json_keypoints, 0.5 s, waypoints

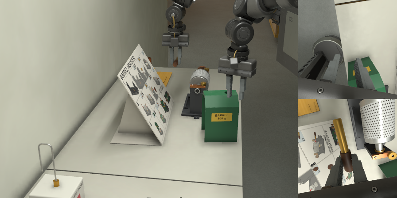R 560 -216 225, 0 0 -100, -96 28 0, 19. L 435 253 248, 0 0 -100, 80 -61 0, 31. Base. Camera 817 1482 754, -7 -92 -38, -100 9 -3
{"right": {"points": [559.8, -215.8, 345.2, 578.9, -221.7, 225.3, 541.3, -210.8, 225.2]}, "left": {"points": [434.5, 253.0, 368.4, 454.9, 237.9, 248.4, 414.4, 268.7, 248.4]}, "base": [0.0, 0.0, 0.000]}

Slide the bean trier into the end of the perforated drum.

{"right": {"points": [510.3, -60.3, 308.4, 520.2, -63.5, 188.4, 500.9, -58.1, 188.3]}, "left": {"points": [434.2, 253.7, 368.2, 454.6, 238.5, 248.2, 414.2, 269.3, 248.2]}, "base": [-0.1, 0.0, 0.000]}
